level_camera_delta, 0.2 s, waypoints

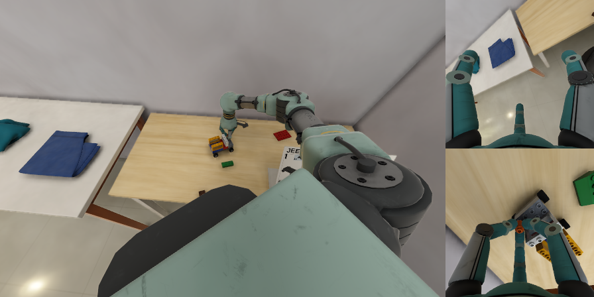R 34 678 569, 1 100 1, -79 1 -61, 10, tips 0 -13 146, 11 6 146, -12 7 146. L -564 261 -45, -5 66 75, 99 12 -4, 142, tips 0 82 147, 71 -41 147, -71 -41 147. Base. Head -32 55. Camera 756, 0 82 57, 100 0 0

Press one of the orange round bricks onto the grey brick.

R501502500501500501490t500511495i489494494m512492493 L500500500500500500500 B500500500
